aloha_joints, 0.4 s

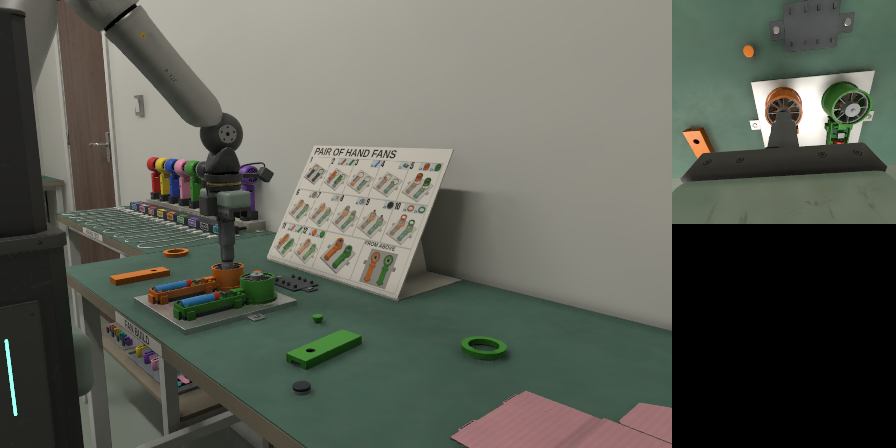R joints 66 17 -27 125 12 40 -11, 42 -398 75, 0 0 -100, -100 0 0, 0. Torso joints 426. Base. Camera -834 82 304, 75 -64 -18, -65 -76 -1
[1.146, 0.305, -0.473, 2.177, 0.214, 0.700, -0.190, 0.00, 0.426, 0.000, 0.000, 0.000]

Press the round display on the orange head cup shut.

[1.160, 0.337, -0.461, 2.186, 0.239, 0.667, -0.213, 0.00, 0.425, 0.000, 0.000, 0.000]
